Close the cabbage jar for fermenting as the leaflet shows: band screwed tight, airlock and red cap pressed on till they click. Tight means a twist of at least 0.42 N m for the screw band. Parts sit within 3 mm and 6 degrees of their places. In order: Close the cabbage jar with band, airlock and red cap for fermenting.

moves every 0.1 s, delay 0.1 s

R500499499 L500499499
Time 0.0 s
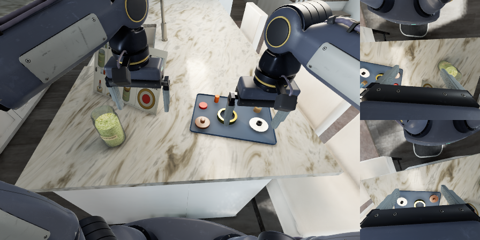C549 R547587321500600500400500506110e579537250 L478580329500600500400500507110e432536267 E504549

B500500504
B500502513
B499503527
B498505540
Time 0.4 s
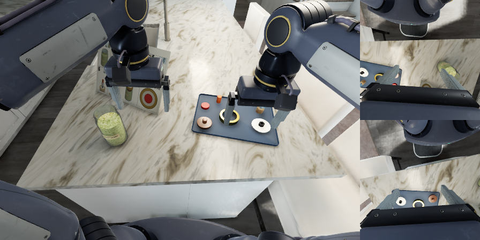C549 R547587321500600500400500507110e578537250 L478580329500600500400500507110e432536267 E504549

B498506552
L499500498 B497508561
R499500499 B497508570
B497509575
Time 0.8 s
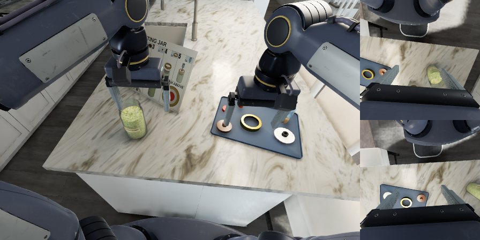C549 R547587321500600500400500507110e579537250 L478580329500600500400500507110e432536267 E504549

B497509578
B496509578
B496509576
B497509570
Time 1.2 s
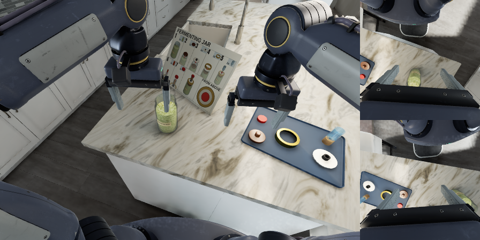C549 R547587321500600500400500507110e579537250 L478580329500600500400500507110e432536267 E504549

B498508563
B498506555
B498505542
B499503529
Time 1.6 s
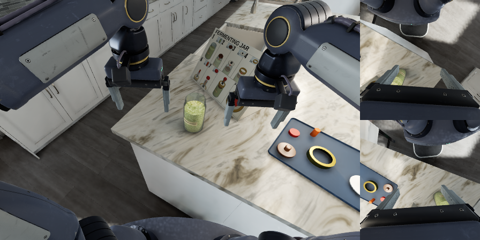C549 R547587321500600500400500507110e579537250 L478580329500600500400500507110e432536267 E504549

B499502516
hold
hold
hold
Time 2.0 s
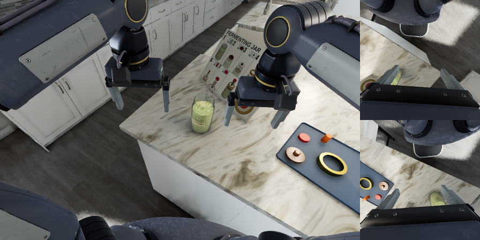C549 R547587321500600500400500507110e579537250 L478580329500600500400500507110e432536267 E504549

hold
E497500
E479500
E448499
E415499
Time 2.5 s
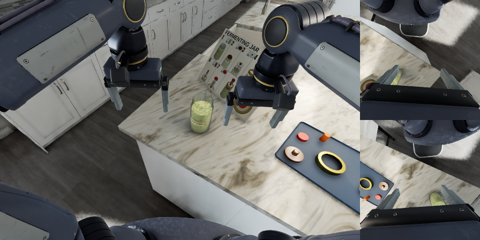C549 R543587323500600500400500503110e578537253 L474580328500600500400500503110e430536264 E502549

E390499
E383499
E397499
E428499
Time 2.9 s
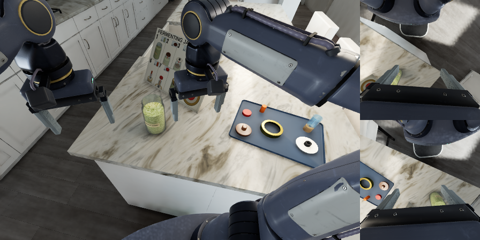C549 R500587331500600500408500460110e561537283 L436580307500600500408500460110e423536231 E477548

hold
hold
hold
hold
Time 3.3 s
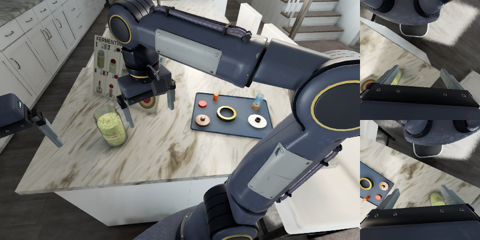C548 R482587329500600500417500444110e551537293 L423580293500600500417500444110e424536216 E466548

hold
hold
R510505511500493500460 L500505507506504501500
R520512523500485500460 L500512516513508502500
R528517532500482500460 L500518522516510502500
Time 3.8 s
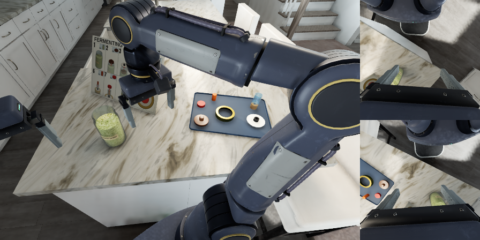C548 R485590334500600500424500435101e552537293 L422583296499600508414504449110e424537214 E466548

R530518534500482500460 L500521525516510502500
R532521537501482500463 L500524527516510502500
R531522537501482500500 L500523527516509502500
R531523537501482500500 L500524526516509502500
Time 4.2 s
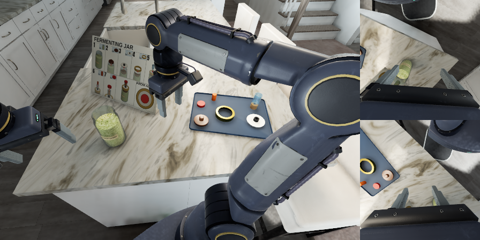C548 R498598349500600500443500418050e553537294 L422593308499595530408511463110e424537211 E466548

R530523536500482500500 L500524526516510502500
R529524535500482500500 L500524525517510503500
R528525535501482500500 L500524524517509502500
R528527534501482500500 L501525523516510502500
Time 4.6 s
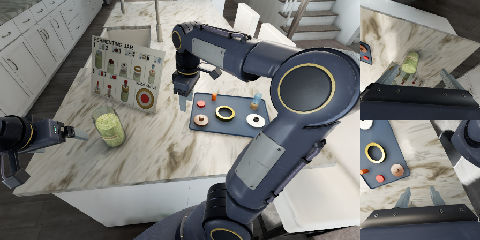C548 R510609365500600499466499406050e546537297 L422603319502586551403514479110e423537212 E466548

R528530533501482500500 L501526523516510502500
R528533532501481500500 L501526523517510502500
R525533529501482500500 L501525521516509502500
R520531523501484500500 L501523517514508502500
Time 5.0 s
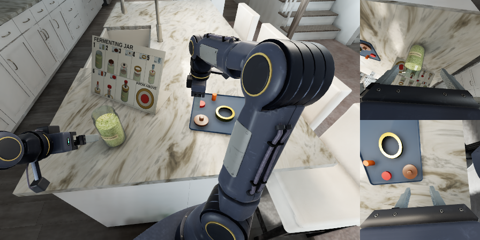C548 R521623378500600499492499400050e537538306 L422614328508572569401514497110e421537217 E466548

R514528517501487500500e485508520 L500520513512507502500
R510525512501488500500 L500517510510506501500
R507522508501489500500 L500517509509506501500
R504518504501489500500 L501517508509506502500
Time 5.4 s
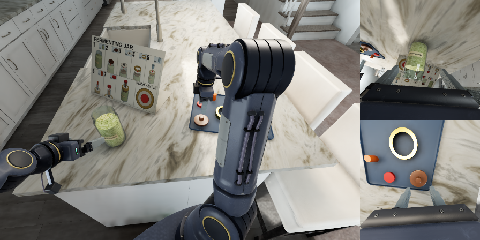C549 R526634385500600500510500400050e532542314 L423622334513562578401511508110e410542223 E466548

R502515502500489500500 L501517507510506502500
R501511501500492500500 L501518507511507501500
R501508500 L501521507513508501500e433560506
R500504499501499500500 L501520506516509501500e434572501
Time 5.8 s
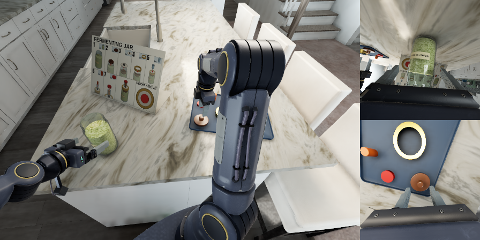C549 R527639386500600500521500402050e532543317 L423631337520550584402507520110e387559226 E466548

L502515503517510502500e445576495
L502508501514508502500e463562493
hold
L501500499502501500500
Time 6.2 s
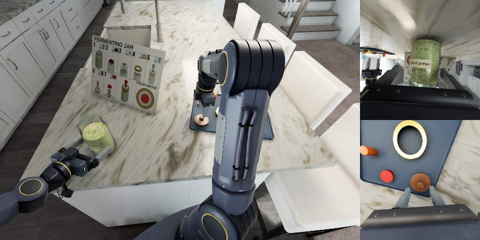C548 R527640386500600500521500402050e532543317 L424635338528534590405500530110e372582224 E466548

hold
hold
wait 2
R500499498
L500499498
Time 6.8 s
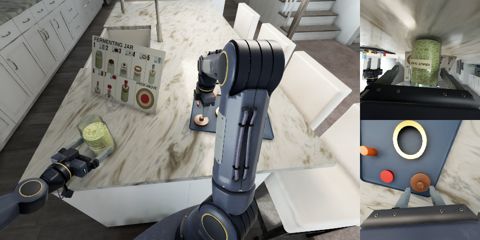C549 R527640385500600500521500402050e532543317 L424635338528534590405500530110e371583224 E466548

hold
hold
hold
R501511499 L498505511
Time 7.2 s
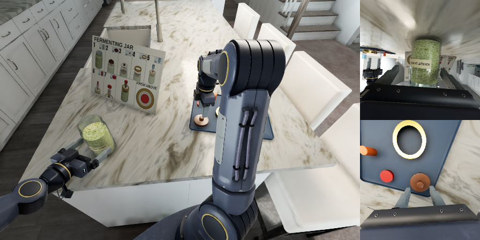C549 R527640385500600500521500402050e532543316 L423635338528534590405500530110e371583223 E466548

R501523499 L496509522
R500527499 L499507527
R500522499 L504502522
R501513498 L505499513
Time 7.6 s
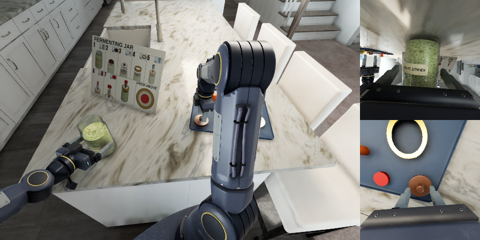C549 R527649385500600500521500402050e530545321 L423638348529534589405500530110e371586233 E466548

hold
L500499499
R500498499500500500463 L500500498500500500475
R500499500
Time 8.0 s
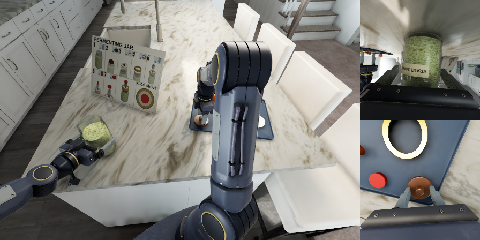C549 R527651385500600500521500402050e530546321 L423638349528534590405500530110e371585234 E466548

hold
L501499499
hold
hold
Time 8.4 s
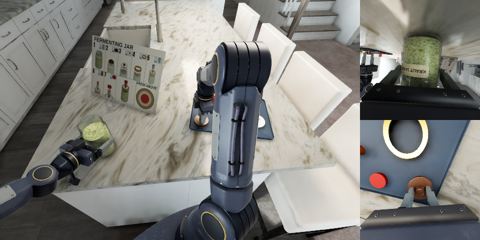C549 R527651385500600500521500402021e530546321 L423638349528534590405500530094e371585234 E466548

hold
hold
hold
R500499499500500500490
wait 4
R496483497500499500500
R490468495
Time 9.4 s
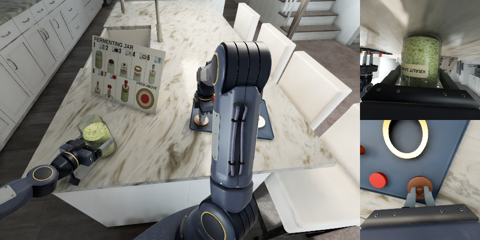C549 R527650385500600500521500402020e530545320 L423638349528534590405500530094e371585234 E466548

R479459491
R469459488500499500500
R462463485
R459467484500499500500e495493484
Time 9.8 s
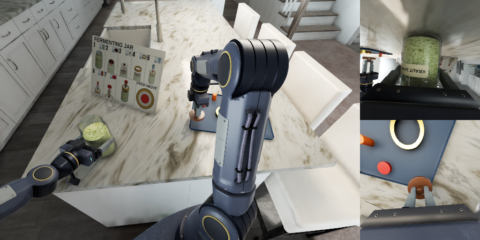C549 R517634381500600500523500403020e532540311 L424638349528534590405500530094e371585235 E466548

R457471483500499500500e492495487
R455472483500498501500e491496490
R454474482
R454477481
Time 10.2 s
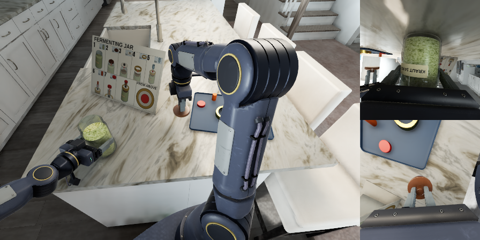C549 R498622374500600501525501403020e529538306 L424638349528534590405500530094e371585234 E466548

R453478481499499500500
R453479481
R453481482500499500500
R451482481
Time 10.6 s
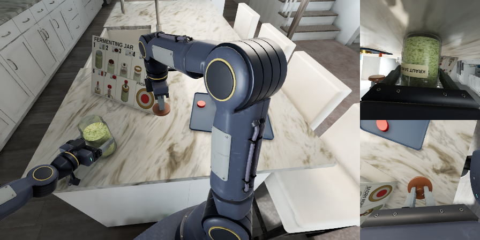C549 R478613367500600500526500403020e522538304 L424638349528534590405500530094e371586234 E466548

R451483481500498500500
R451483480
R452485481500499501500e469506496
R450487480500499501500
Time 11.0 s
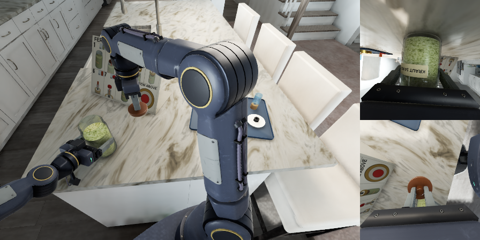C549 R458606359500600500528500404020e511540303 L424638349529534590405500530094e371586234 E466548

R451490481
R450492481500499500500
R450496481
R453501481500499501500
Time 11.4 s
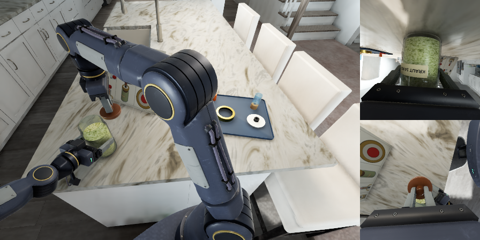C549 R436603351501600500529500404020e496545302 L424638349529534590405500530094e371586234 E466548

R465509485500498501500
R479514491
R491511496
R499505498
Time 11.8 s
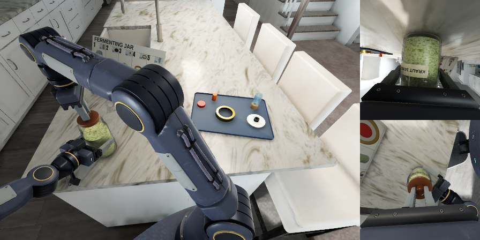C549 R423607346500600500530500405020e489550302 L424638349529534590405500530094e372586234 E466548

hold
R502500500
R501499500
hold
R502499500
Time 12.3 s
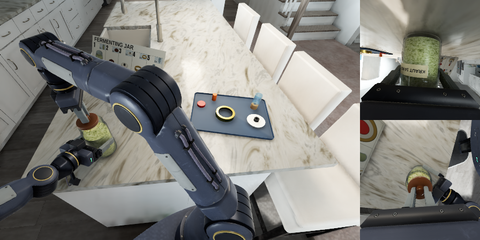C549 R422608345500600500530500405020e488550302 L424638349529534590405500530094e371586234 E466548

R503502502
R503506503
R503512502
R502517500
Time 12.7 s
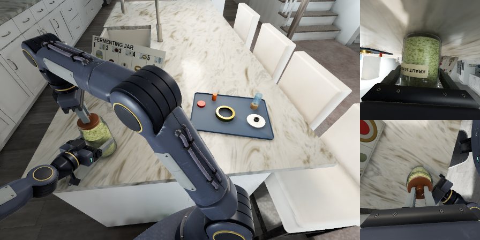C549 R423610346500600500530500405020e489550303 L424638349529534590405500530094e371586234 E466548

R502521499
R501521499e495503498
R501517500
R501511499
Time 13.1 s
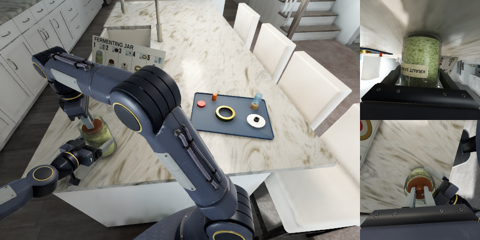C549 R423619346500600500530500405020e487550302 L424638349529534590405500530094e371586234 E466548

R502505500
hold
hold
hold
